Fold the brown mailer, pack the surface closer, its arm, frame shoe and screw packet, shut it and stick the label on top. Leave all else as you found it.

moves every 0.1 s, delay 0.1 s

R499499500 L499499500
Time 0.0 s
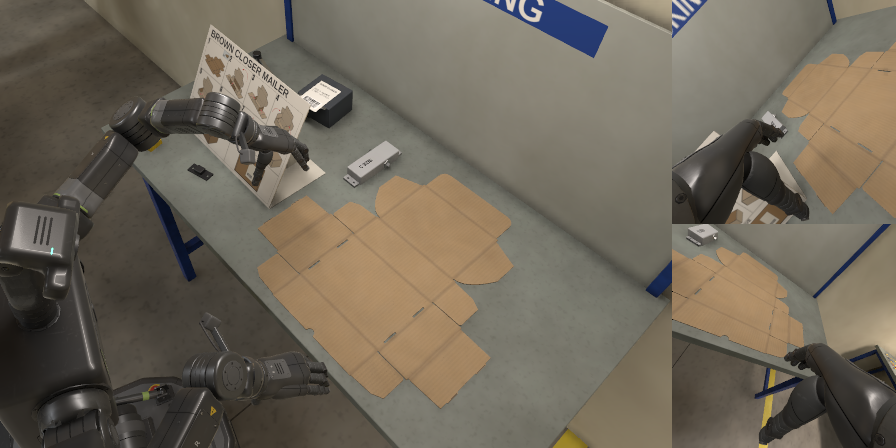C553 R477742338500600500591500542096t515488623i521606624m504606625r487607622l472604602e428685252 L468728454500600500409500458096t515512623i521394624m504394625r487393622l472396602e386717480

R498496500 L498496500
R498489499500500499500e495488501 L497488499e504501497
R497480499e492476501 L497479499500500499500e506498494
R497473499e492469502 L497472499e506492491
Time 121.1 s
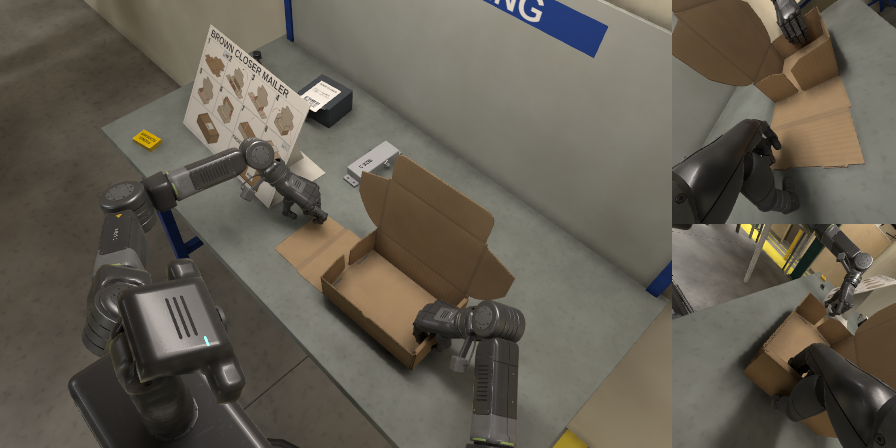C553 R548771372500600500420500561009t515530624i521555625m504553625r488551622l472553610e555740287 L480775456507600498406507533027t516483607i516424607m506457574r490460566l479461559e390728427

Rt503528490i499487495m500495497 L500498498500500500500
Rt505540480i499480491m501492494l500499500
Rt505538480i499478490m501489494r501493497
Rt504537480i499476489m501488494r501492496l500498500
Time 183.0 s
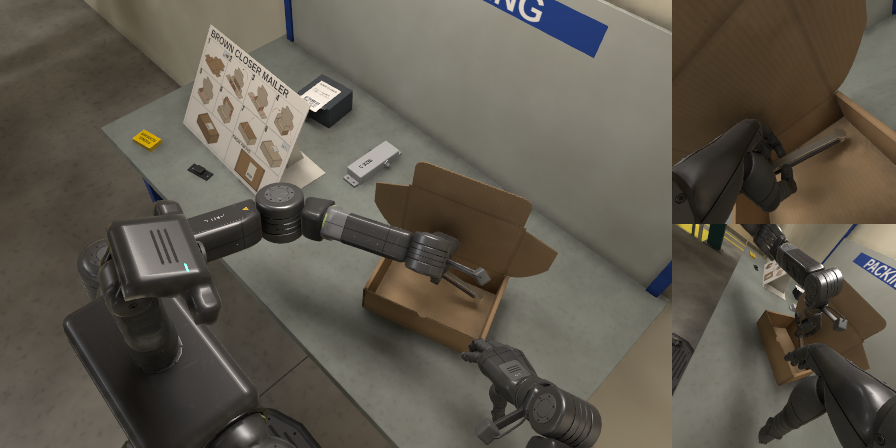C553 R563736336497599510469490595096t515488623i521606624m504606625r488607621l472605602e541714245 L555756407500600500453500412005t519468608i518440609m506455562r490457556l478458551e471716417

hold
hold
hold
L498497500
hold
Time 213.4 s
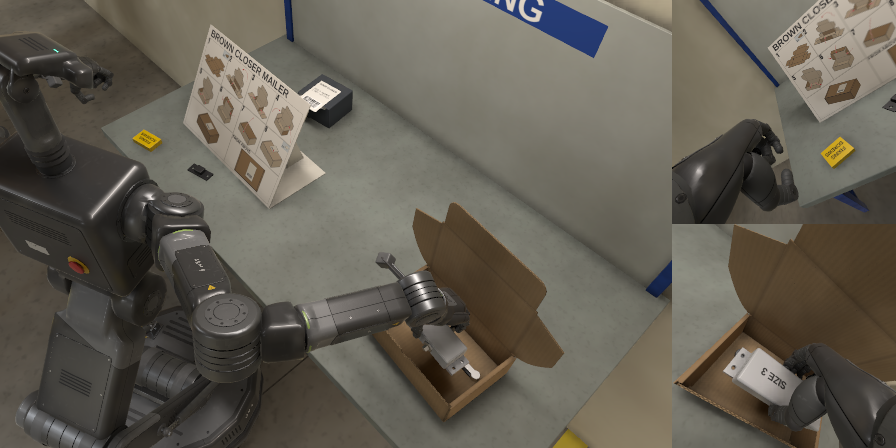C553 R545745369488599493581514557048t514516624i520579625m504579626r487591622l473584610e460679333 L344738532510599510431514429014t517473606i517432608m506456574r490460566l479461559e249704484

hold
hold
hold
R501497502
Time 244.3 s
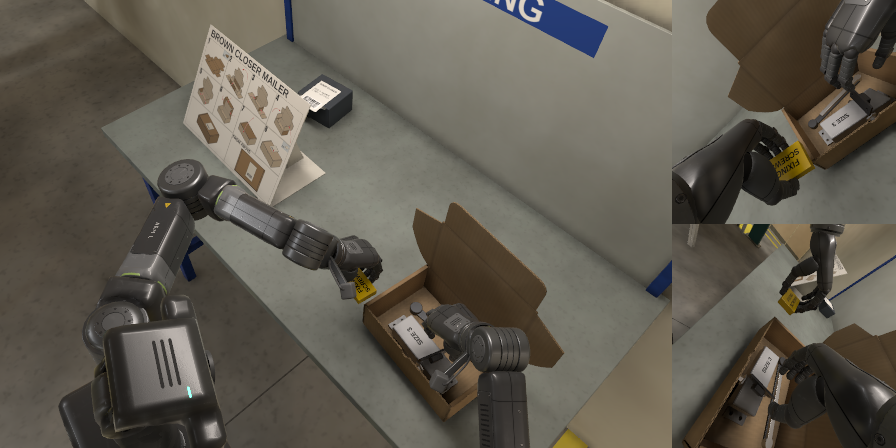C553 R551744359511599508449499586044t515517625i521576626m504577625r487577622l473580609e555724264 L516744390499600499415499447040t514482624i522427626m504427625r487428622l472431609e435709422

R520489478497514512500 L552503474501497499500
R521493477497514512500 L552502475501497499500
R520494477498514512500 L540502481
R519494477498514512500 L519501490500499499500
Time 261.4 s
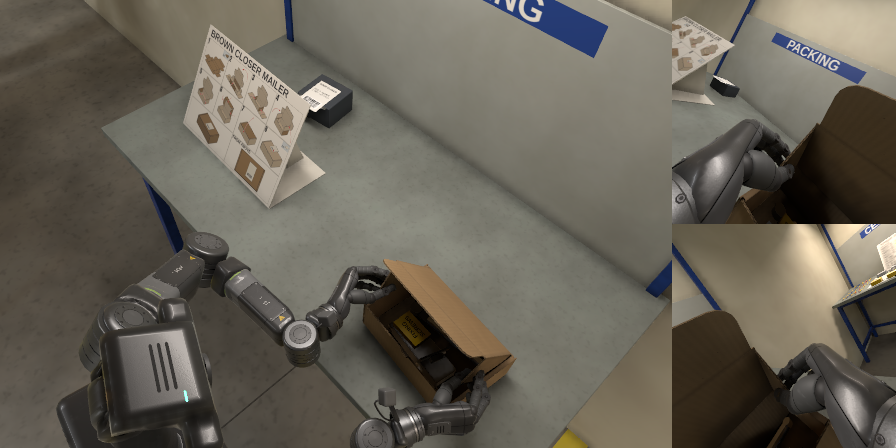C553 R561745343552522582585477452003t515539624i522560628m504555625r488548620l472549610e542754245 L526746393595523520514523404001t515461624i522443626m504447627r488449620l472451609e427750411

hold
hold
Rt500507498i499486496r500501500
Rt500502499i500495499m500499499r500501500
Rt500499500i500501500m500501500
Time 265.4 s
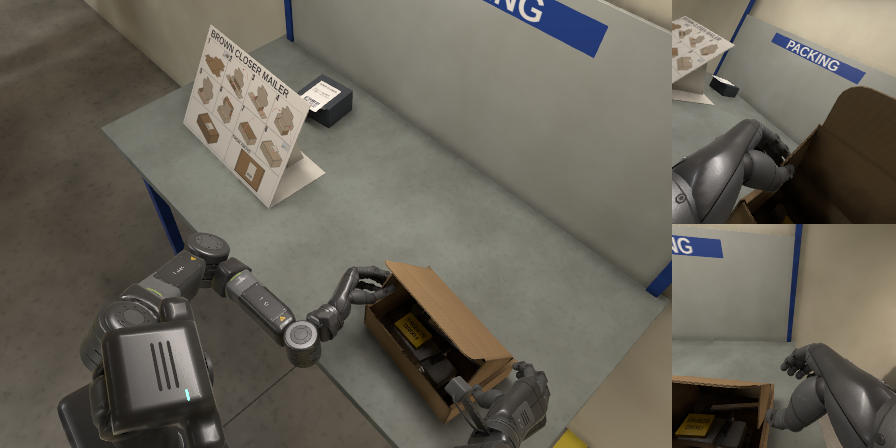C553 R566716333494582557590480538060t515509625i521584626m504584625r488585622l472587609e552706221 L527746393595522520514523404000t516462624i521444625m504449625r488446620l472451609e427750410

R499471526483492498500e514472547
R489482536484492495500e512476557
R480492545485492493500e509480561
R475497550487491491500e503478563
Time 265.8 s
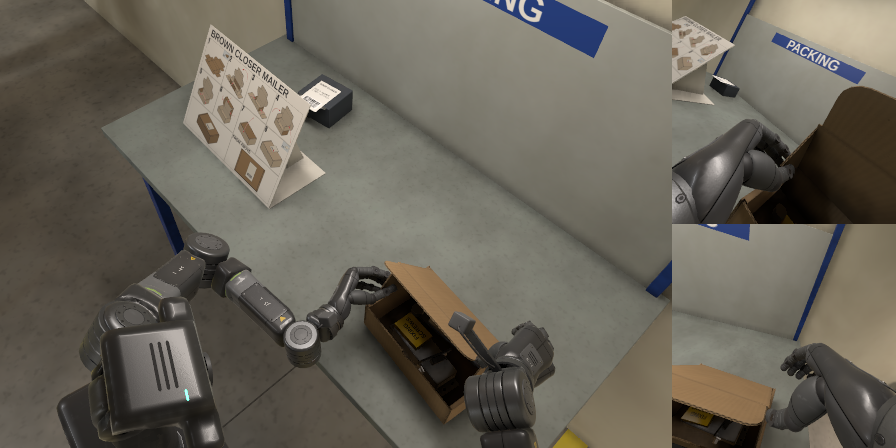C553 R563708346493593536584486553060t515509625i521584626m504584625r488585622l472587609e557696243 L527746393595523520514523404000t515462624i521445625m504449625r488446620l472451609e427750410

R473500548488492490500
R471506534491494491500
R469514518495495491500
R473519501502497490500
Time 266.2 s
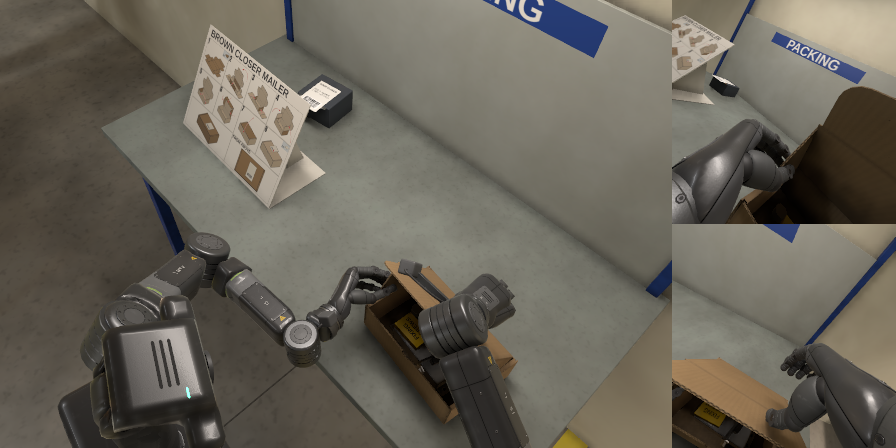C553 R552711361503598522576484563059t515510625i521584626m504584625r488585622l472587609e556690262 L527746393596522519514523404001t515462624i521445625m504449625r488446620l472451609e428750410

R478522490507499489500
R484525488509500489500 Lt499488496m501507496r500499500
R489528490509500490500t501495500
R494531495509500490500t500494500
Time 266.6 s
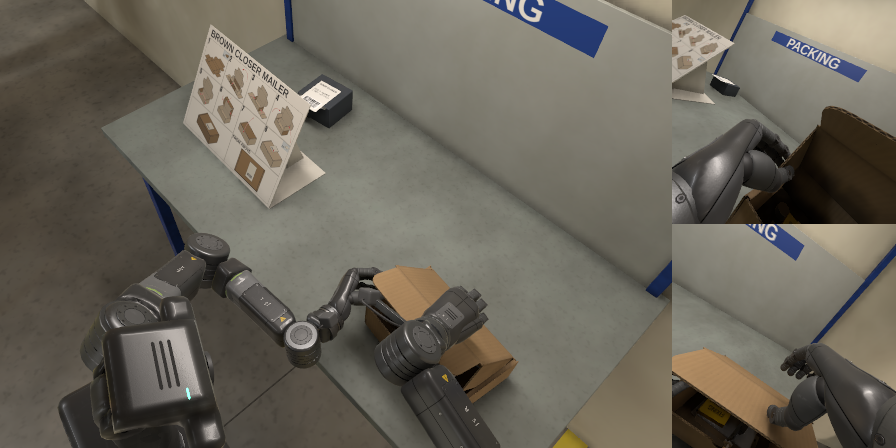C553 R546720359518593532572465560055t515514624i521584626m504584625r488585622l472587609e558696259 L527747393595523520514523404001t514463624i521446625m505449624r488445620l472451609e427751410

R499531498508500491500t500493500e502523495
R503530501506500494500t500493500e501520497
R507528503t501492500e501518497 Lt501486496i500507497m500507497
R509523505501500500500t501494500e500514500
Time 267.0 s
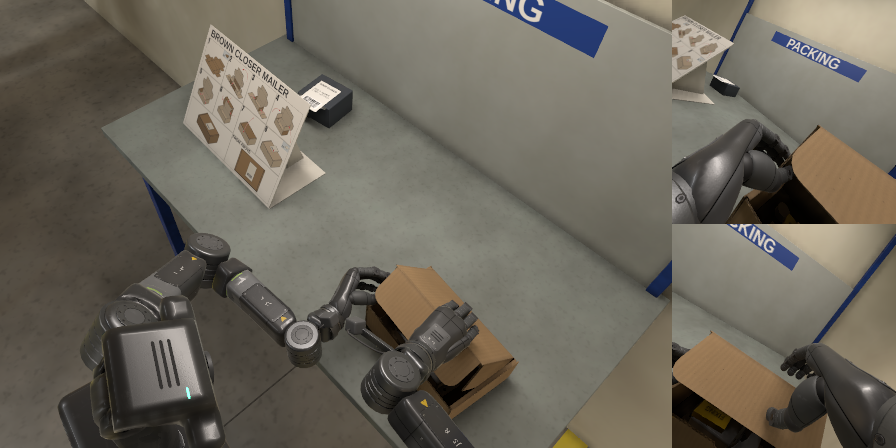C553 R547731360526588539568455557062t515507624i521584626m504584625r488585622l472587609e558704258 L527747393595523520514523404001t514463624i521446625m505449624r488445621l472451609e428750410

R511515505499500502500t500497500
R511511506498500503500
R510510505498500503500t499502500
R506507503499500502500t499504500
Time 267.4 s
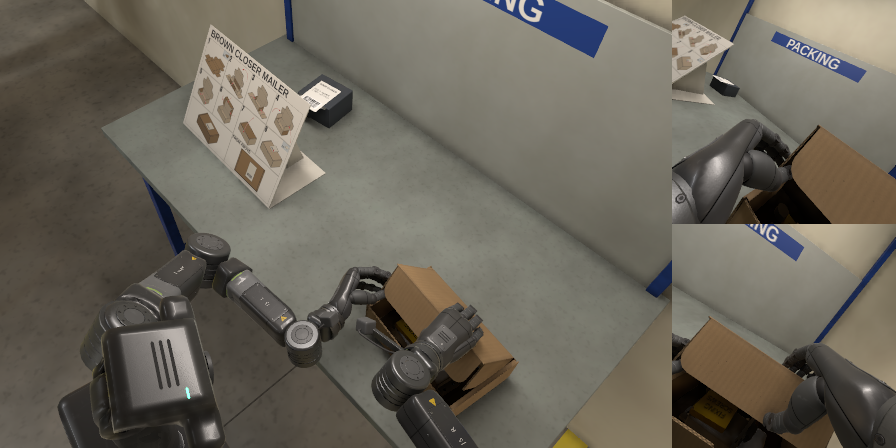C553 R551736362522590537570459559065t516504624i521584626m504584625r488585622l472587609e558706258 L527747393595523520514523404001t515463625i521445625m505449625r488445621l472451609e428750410

Rt499505500
R501500499500500500500t498505501
Rt498505501
Rt498506501 Lt501487496
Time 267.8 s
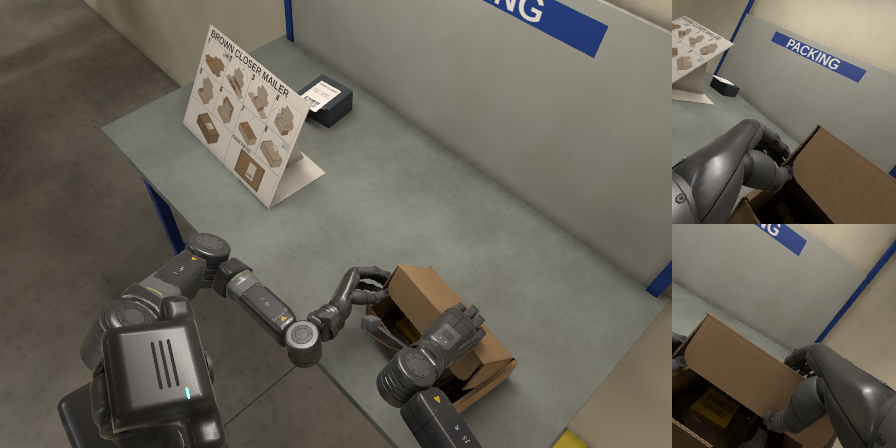C553 R551737363521591536570460559063t516506625i521584626m504584625r488585622l472587609e558706258 L527747393595523520514523404001t515463625i521445625m505449625r488445621l472451609e428750410

Rt498506500
hold
Rt498505499
hold
Lt501490497i499506498m500505498
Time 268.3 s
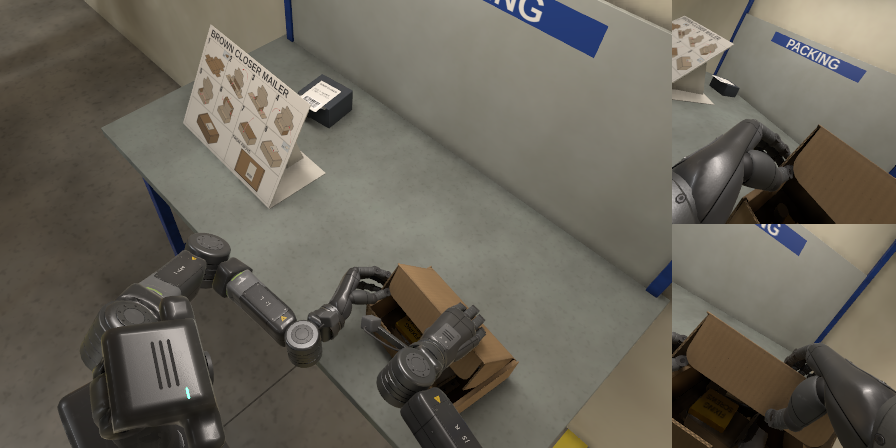C553 R551737363521591536570460559060t515509624i521584626m504584625r488585622l472587609e558706258 L527746393595523520514523404001t516463625i521445625m505449625r488445621l472451609e428750410

Rt498505500 Lt500497499i500502499m500502499
Lt500501500i500499500m500499500
Lt500502500i500499500m500499500r500498500l500498500
Lt500502500i500499500m500498500r500497500l500497500
Rt498503500 Lt500503500i500498500m500498500r500496500l500496500
Lt500505500i500495500m500492500r500494500l500494500
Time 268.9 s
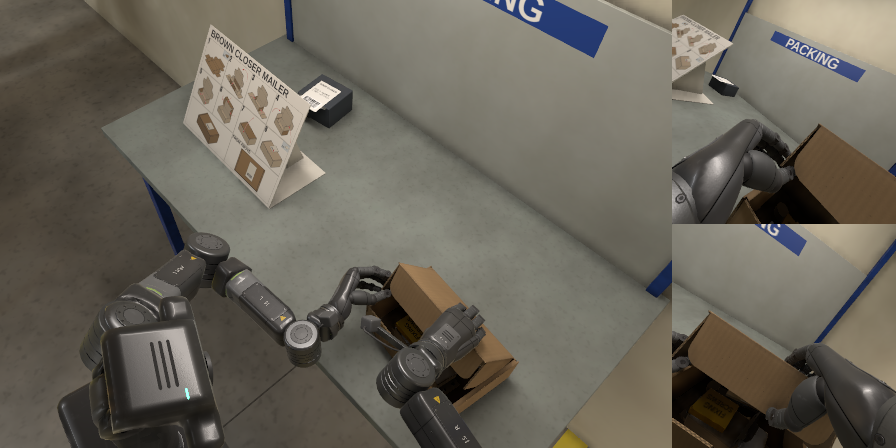C553 R551737362521591536570460559058t515511624i521585626m504584625r488585622l472587609e558706258 L527747393595524519513523404006t515465625i521442625m505446625r488442620l472448609e427750410

Lt500510500i500488499m500486500r500489501l500483500
Rt498502500 Lt500514500i500484500m500486500r500486501l500478500
Lt500517500i500482500m499485500r500482501l500479500
Li500489500m499486500l501485500
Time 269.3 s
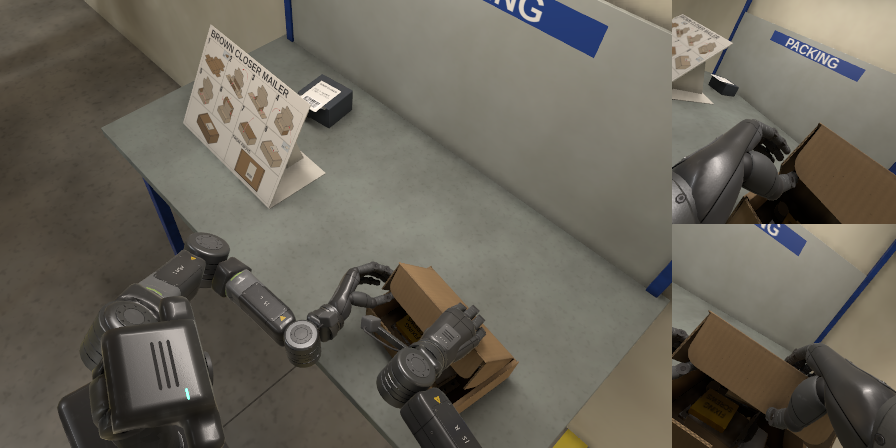C553 R551737363521591536570460559059t515510624i521585626m504584625r488585622l472587609e558706258 L527747393595524519513523404036t515479625i521426625m505431625r488427622l472427610e427750410

R500500499t498501500 Lr500493500
hold
hold
hold
Rt498501500
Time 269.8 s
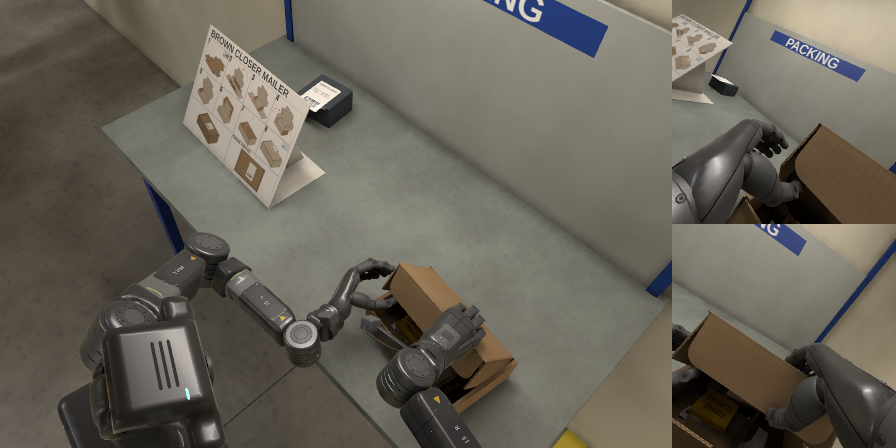C553 R551737362521591536570460559059t515510624i521585626m504584625r488585622l472587609e558706258 L527747393595524519513523404051t515486625i521421625m504421625r488420622l473419610e427750410

hold
Rt498500500
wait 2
L499498499500501501500
L495495498501507504500
L490491496503513508500
L486488496504516510500
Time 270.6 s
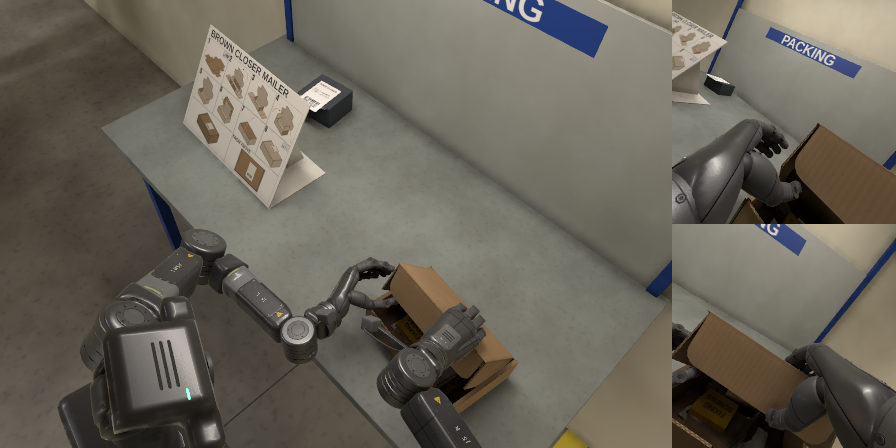C553 R551737362521591536570460559060t515509624i521585626m504584625r488585622l472587609e558706258 L525746392595529511503525403051t515486625i521421625m504421625r488420622l473419610e423747414

L486488495504516510500
L487488496504516510500e470468516
L487488498505516511500e469465515
R500501496499501500500 L487488505506516511500e465462512
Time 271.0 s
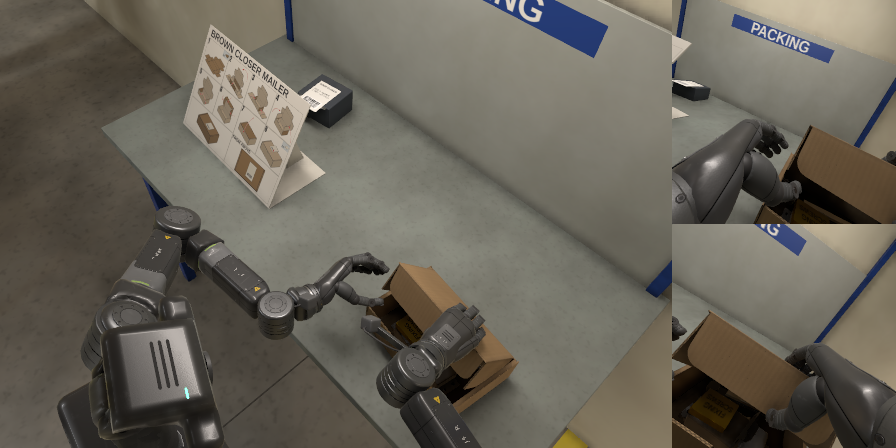C553 R551737362521591536570460559060t514509624i521585626m504584625r488585622l472587609e558706258 L519741390590543492477529407051t515486625i521421625m504421625r488420622l473419610e411734420

R499504493499502500500 L487488512506516512500
R496509491503502497500t499501500 L487487518506515512500
R493514491507501492500t500502500i500500499r500498500l500498500 L487487520507514512500
R492517491509501489500t500508500i500497500m500497500r500496500l500496500 L487488522507512513500
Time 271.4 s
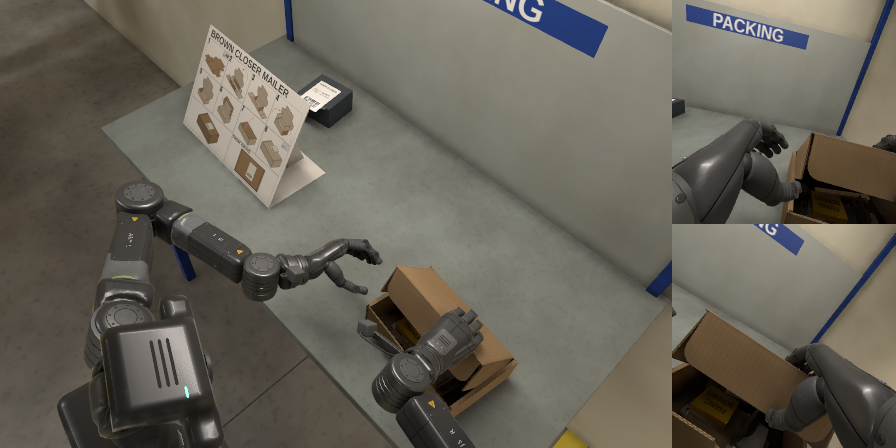C553 R550740360527588539569454556063t515509624i521587626m505586625r488585622l472587609e558709257 L514738397578559478453532417051t515486625i521421625m504421625r488420622l473419610e395719423

R493518492509501489500 L488490523507510515500
R494518492509500489500r500499500e498520497 L489490525508508516500
R495517493508500490500i500496500 L490491526508507516500
R497514495507500492500 L490492526508507517500
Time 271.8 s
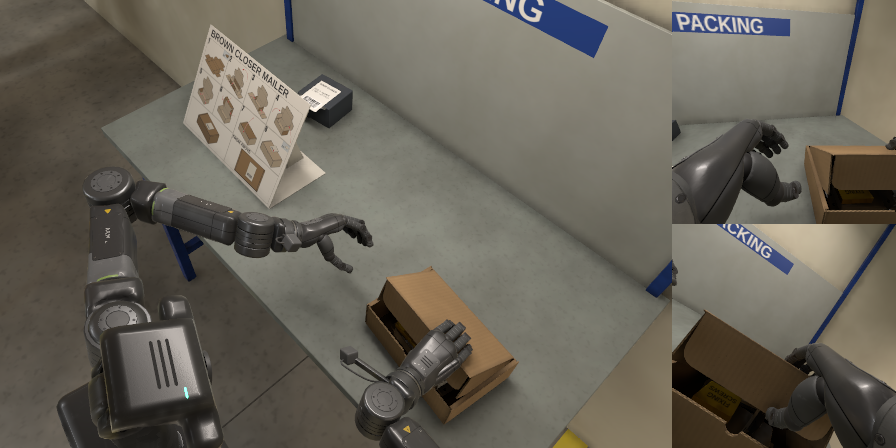C553 R547746358540577550560437549060t515511625i521586626m505586626r488585622l472583609e557718256 L508735407561576477437528427051t515486625i521421625m504421625r488420622l473419610e388710422

R498511496505501495500m499496499 L489492526508507518500
R499507497499501501500 L490492525508507517500
R500503498494500507500 L491493523508507516500
R501500498492500511500m500497500 L494496514505505511500
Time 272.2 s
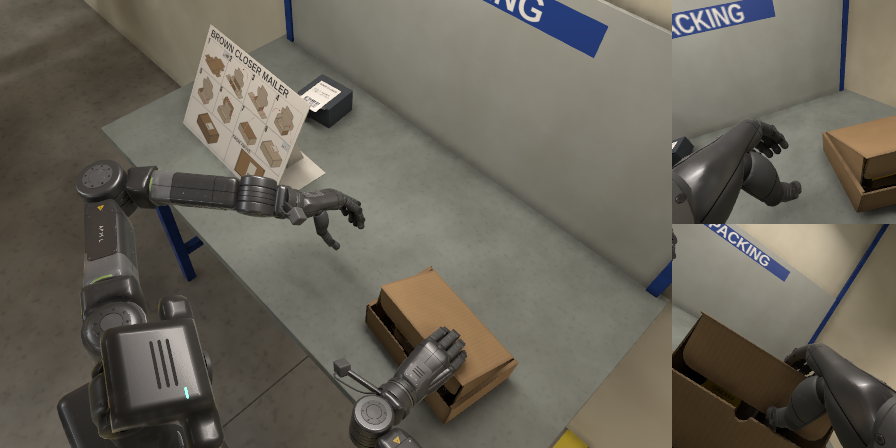C553 R546749358540577550560437549058t515512625i521585625m504585625r488585622l472583609e557720256 L503732418539590481425519437051t515486625i521421625m504421625r488420622l473419610e389706422

R501500498491500512500t500504499i499498500m500498500e502486501
R501500499491501511500t499502499i499499500 L500499499
R500500499491501511500t499501500i499500500m500499500
R499502498491500511500t499500500i500501500
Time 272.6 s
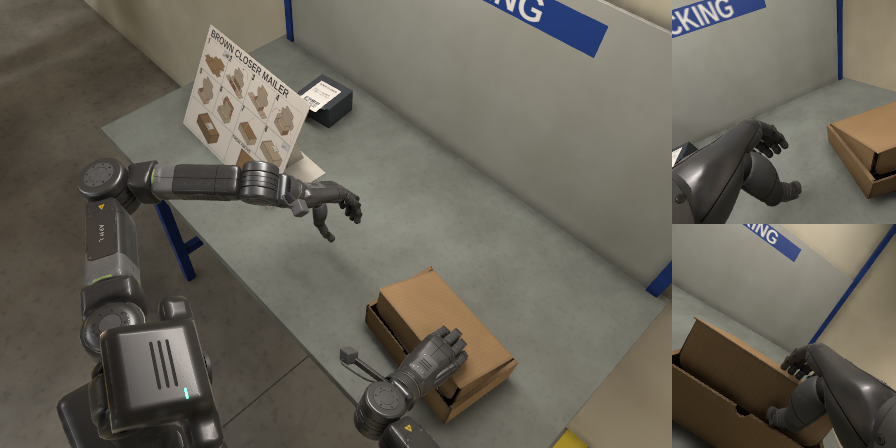C553 R545749357528588540569453555059t515510624i521585625m504586625r488584622l472583609e558715257 L502732420535592482423517438051t515486625i521421625m504421625r488420622l473419610e389705422

R497503497492500511500
R496503496492500511500t500503500
R495503496492500510500t501503500i500499500e501490502
R495505496492500509500t501498500m499496500r500501500l501502500
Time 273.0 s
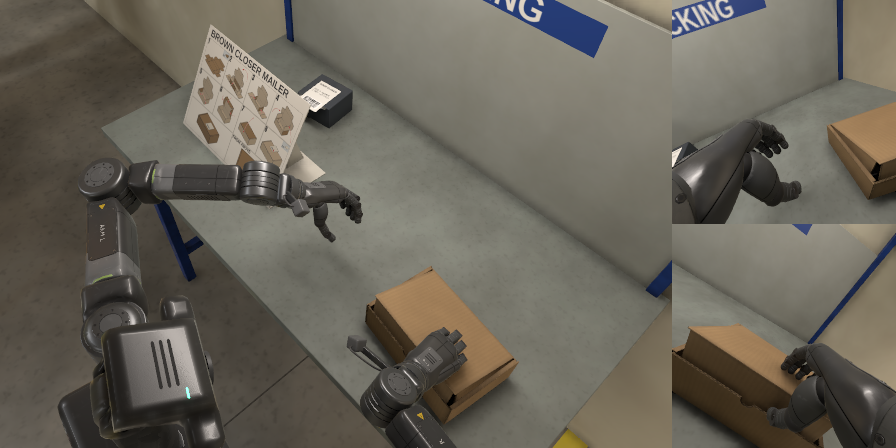C553 R544751356514595529575470560060t514512624i521586625m505588625r488584622l472583609e558712258 L503732420535592482423517438051t515486625i521421625m504421625r488420622l473419610e389705422

R495506496493500509500
R495507496493500509500m499494500l500502500
R495507496494500509500m500494500l500502500
R497506497495500506500m500494500
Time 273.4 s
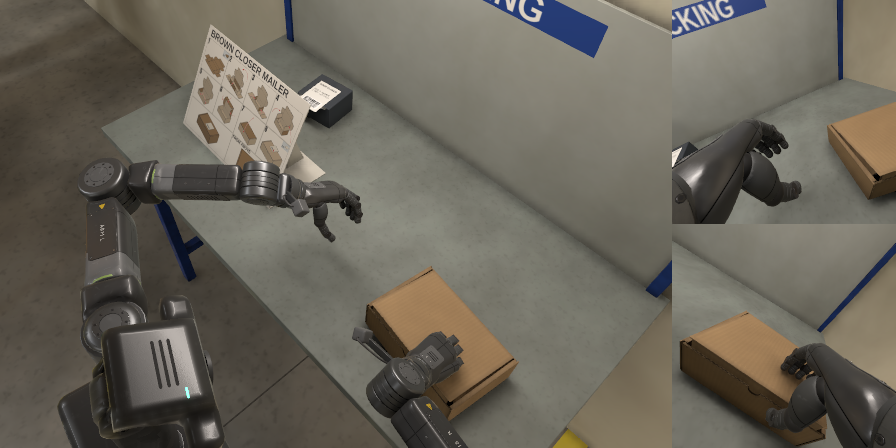C553 R541753355502598520577486562060t515510624i521585625m504586625r488585622l473586609e558711259 L503732420535592482423517438051t515486625i521421625m504421625r488420622l473419610e389705422

R498507497497500504500m500495500l500501500
R499506498498500502500
R500504498499500502500
R500490498
